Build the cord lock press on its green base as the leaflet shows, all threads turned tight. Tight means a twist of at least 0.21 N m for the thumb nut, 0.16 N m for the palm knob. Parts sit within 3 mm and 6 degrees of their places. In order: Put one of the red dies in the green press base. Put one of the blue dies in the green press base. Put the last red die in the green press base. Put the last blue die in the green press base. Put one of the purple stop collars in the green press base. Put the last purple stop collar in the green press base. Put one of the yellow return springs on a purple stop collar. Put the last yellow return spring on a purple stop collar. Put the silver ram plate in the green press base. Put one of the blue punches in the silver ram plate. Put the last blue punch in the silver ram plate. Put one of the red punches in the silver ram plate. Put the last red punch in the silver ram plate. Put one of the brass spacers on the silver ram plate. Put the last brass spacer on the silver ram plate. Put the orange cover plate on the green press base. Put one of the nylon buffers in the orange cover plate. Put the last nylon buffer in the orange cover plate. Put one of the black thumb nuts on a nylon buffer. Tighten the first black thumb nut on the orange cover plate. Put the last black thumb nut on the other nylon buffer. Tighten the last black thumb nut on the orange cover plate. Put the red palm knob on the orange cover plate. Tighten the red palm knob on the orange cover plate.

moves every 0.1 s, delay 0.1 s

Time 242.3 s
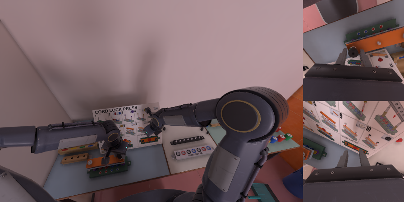C540 R499647351476593529576500565032e550540291 L458655319500600500401500512038e407553278

L500500499500444500500
L501499499500444500500
L501499499500442500500
L500499500500444501500e508495498
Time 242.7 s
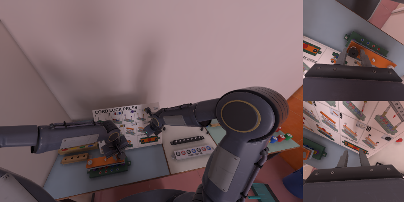C540 R499647351476593529576500565032e550540291 L458655319500600500422500437038e412550276

L500500499500443500500
L500500499500444500500
L500499499500442500500
L500499499500442500500
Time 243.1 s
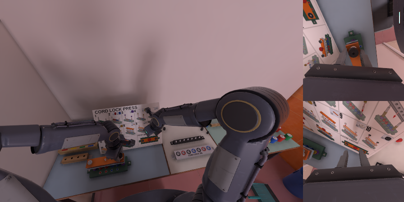C540 R499647351476593529576500565032e550540291 L458655319500600500492500400038e416547275

L500499499500443500500
L500500499500443500500
L501499500500444500500
L501499499500442500500
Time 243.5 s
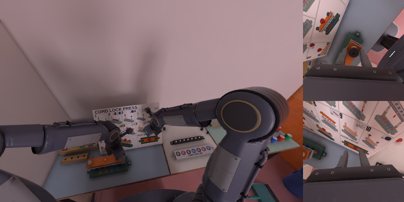C540 R499647351476593529576500565032e550540291 L458655319500600500566500425038e420545274

L500499499500443500500
L500500499500443500500
L500500499500444500500
L500499499500444500500
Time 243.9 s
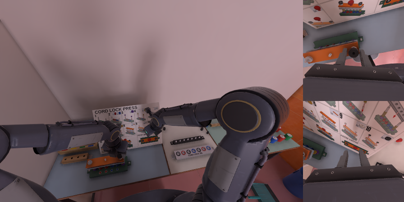C540 R499647351476593529576500565032e550540291 L458655319500600500600500497038e425543272

L500499499500444500500
L501499499500443500500
L501500499500443500500
L500499499500444500500
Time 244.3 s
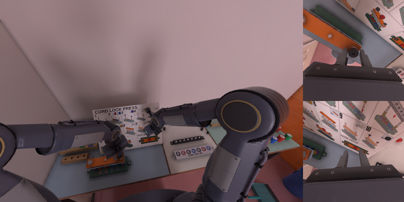C540 R499647351476593529576500565032e550540291 L458655319500600500572500570038e429541271

L500499499500443500500
L500499499500443500500
L500500499500442500500
L500500500500442500500
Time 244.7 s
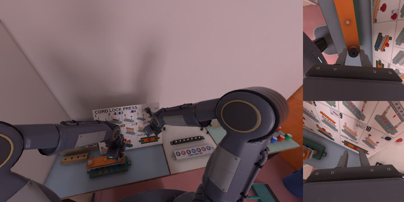C540 R499647351476593529576500565032e550540291 L458655319500600500498500600038e434540270

L501500499500446500500
L500499499500454500500
L500499499500464501462e506498499
L500500499500480501500
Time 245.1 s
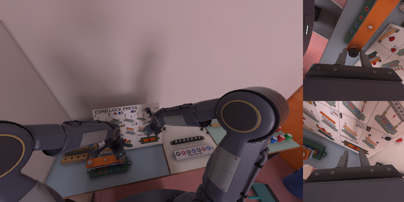C540 R498647351476593529576500565032e550540291 L458655319500600500433501575038e440539269

hold
L500501499
hold
hold
hold
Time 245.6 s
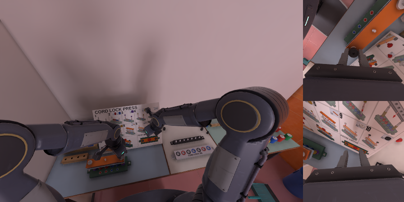C540 R498647351476593529576500565032e550540291 L458655319500600499425500566028e440539270

hold
L500500499501513500500
L500500499501527500500
L500500499500541500500
L500500499500550500500
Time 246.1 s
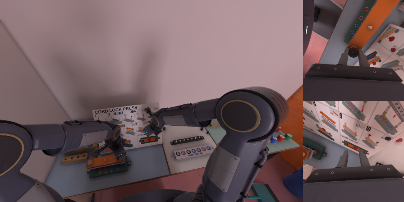C540 R498647351476593529576500565032e550540291 L458655319500600500443500582028e439539270

L500500499500556500500
L500500499500557500500
L500500499500556500500
L500500499500556499500
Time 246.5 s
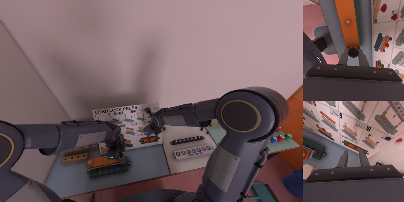C540 R498647351476593529576500565032e550540291 L458655319500600500518500598028e434540271

L500500499500557499500
L500500500500557500500
L500500500500558500500
L500500500500557500500
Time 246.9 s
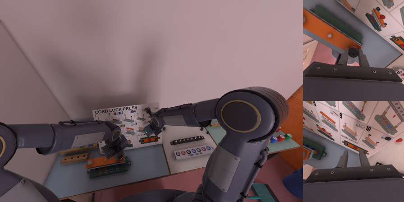C540 R499647351476593529576500565032e550540291 L458655319500600500583500555028e429541272

L500500500500557500500
L500500500500556500500
L500500500500556500500
L500500500500558499500
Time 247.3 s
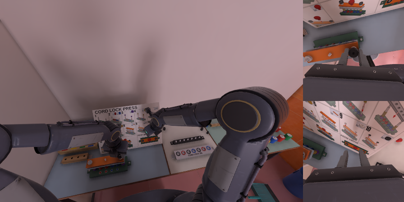C540 R498647351476593529576500565032e550540291 L458655319500600500598500478028e425543273

L500500500500557499500
L500500500500556500500
L500500499500557500500
L500500499500557500500
